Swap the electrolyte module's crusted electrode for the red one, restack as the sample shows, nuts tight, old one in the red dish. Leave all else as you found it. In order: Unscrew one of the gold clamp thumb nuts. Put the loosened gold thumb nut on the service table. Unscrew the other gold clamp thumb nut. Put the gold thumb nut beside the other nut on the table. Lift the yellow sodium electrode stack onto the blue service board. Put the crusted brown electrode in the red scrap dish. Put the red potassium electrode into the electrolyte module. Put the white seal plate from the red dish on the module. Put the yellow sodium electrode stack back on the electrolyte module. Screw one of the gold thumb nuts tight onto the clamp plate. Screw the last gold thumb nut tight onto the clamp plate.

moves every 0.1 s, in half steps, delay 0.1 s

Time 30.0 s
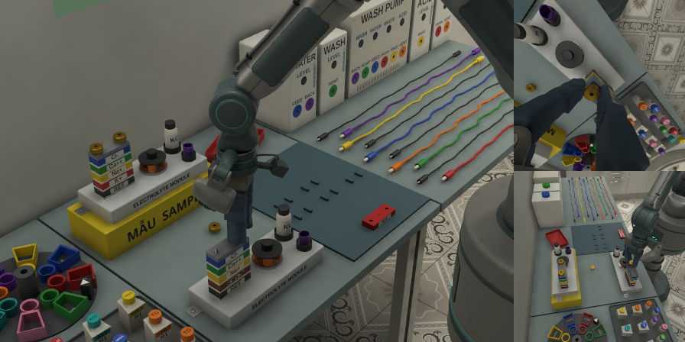C533 R482700501499600493477493403024e553570503

R509498504502456500500
R513498503502420500500
R517498506502390500500
R518498509502374500500
R516498510502382499500
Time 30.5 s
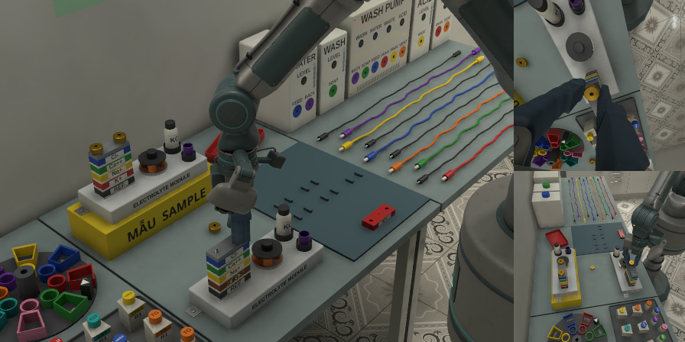C533 R484700502501600494526494404024e553570503

R512498508503424499500
hold
hold
R504498501500498500510
R503498497500498500504
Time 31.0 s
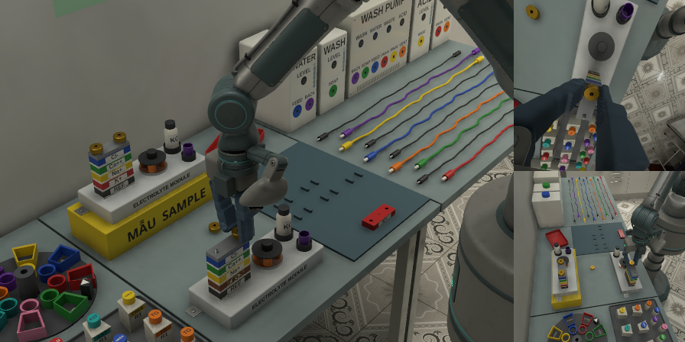C533 R485700503504600496573494432024e552570503

R499498493
R493498496
R496498504
R511496520
R522496531
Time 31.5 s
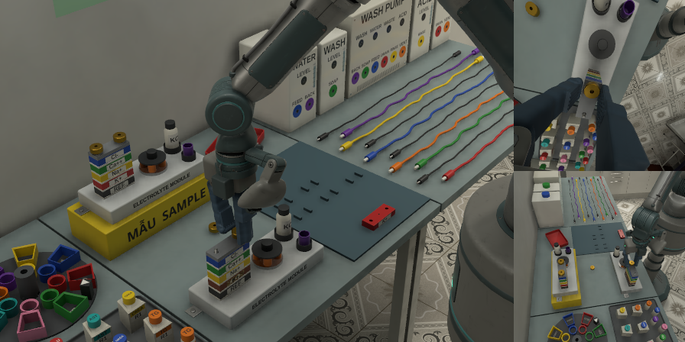C533 R485701502505600496573494432028e552571503

R528496523
R518496502
R492496472
R470496454
R465498470
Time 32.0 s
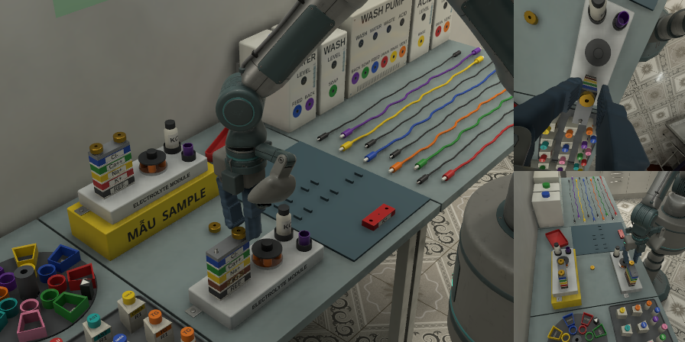C533 R488700503504600496573494432029e554569503

R480500497500500500500
R512498530
R536496546
R539496537
R524496507
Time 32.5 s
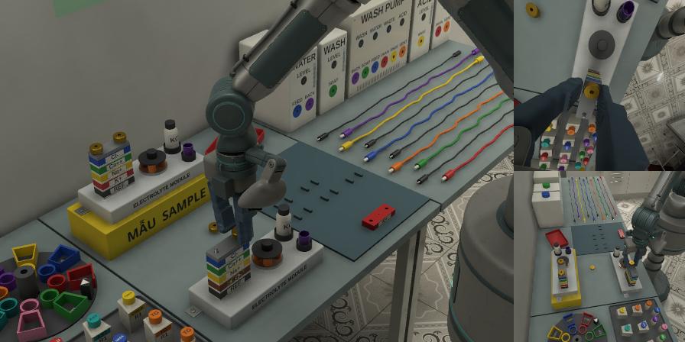C533 R486700503504600496573494432028e553570503

R492498472
R468498453
R466498468
R480498497
R512498530
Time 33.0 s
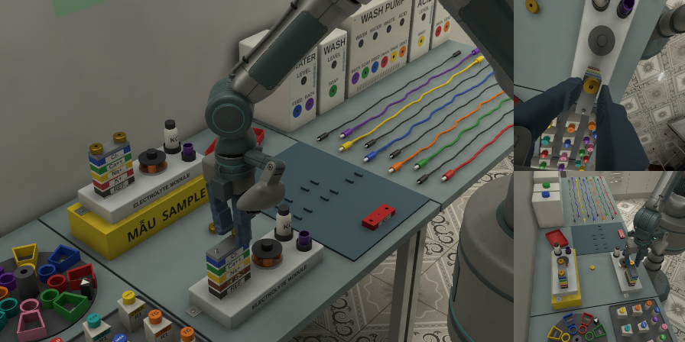C533 R484700499504600496573494432028e551571501

R538496547
R539496537
R524496507
R492498472
R468498453
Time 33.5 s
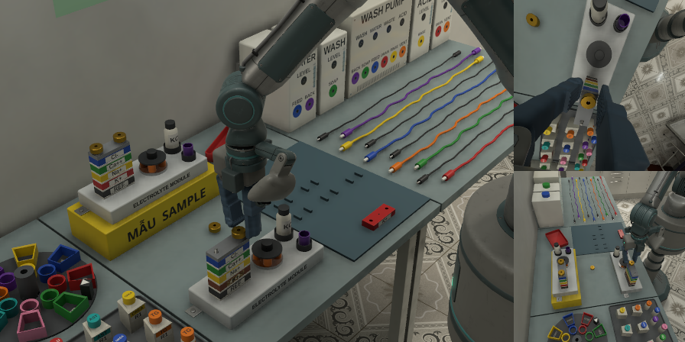C533 R489700505504600495573494432028e554569504

R465498467
R482500496
R514498531
R538496547
R538496536
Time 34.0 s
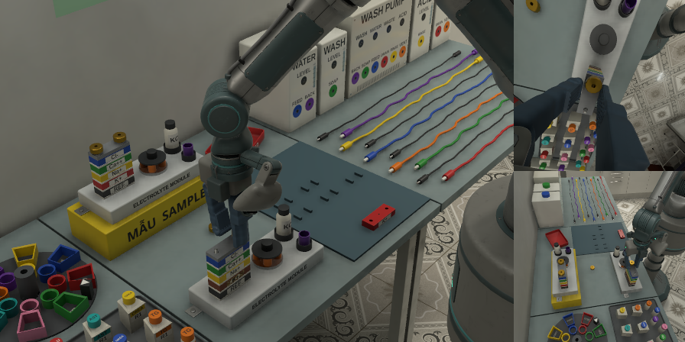C533 R484700501505600496573494432028e551571502

R523496506
R492498472
R469498454
R465498470
R480498497
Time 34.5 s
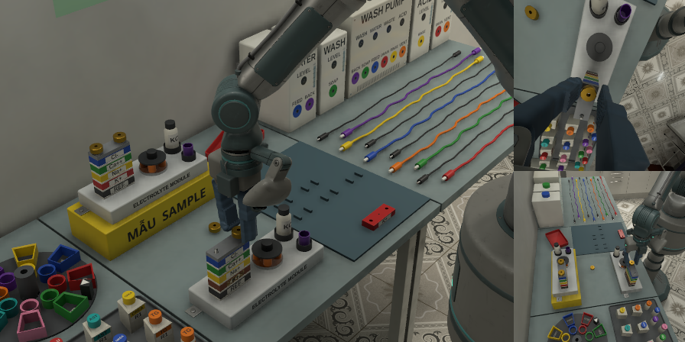C533 R485700501504600496573494432029e552570502

R512496530
R538496547
R539496537
R524498507
R492498472
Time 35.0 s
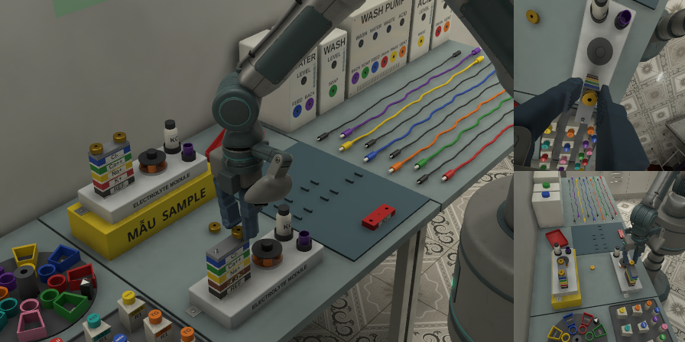C533 R488700505504600495573494432028e554569504

R468498453
R466498468
R482498496
R514496531
R538496547
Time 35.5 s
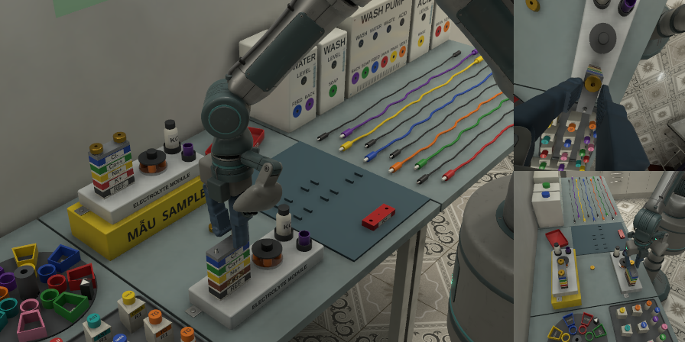C533 R483700500504600496573494432028e551571501

R538496536
R523496506
R492498472
R469498454
R465498470
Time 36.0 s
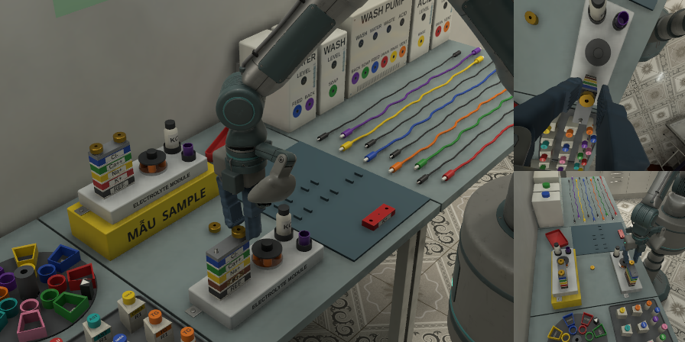C533 R488700503504600496573494432029e554569503

R482498496
R512496530
R538496547
R539496537
R524498507
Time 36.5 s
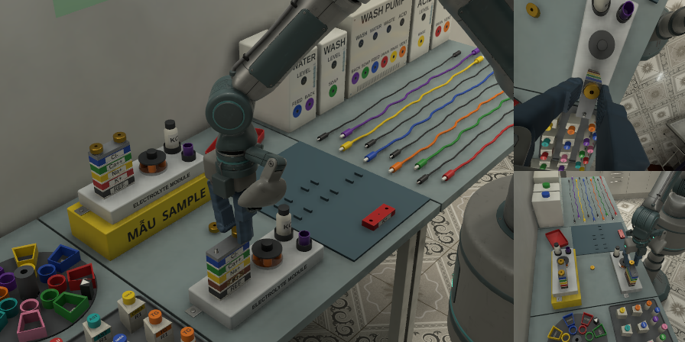C533 R486700503504600496573494432028e553570503

R492498472
R468498453
R466498468
R482498496
R514496531
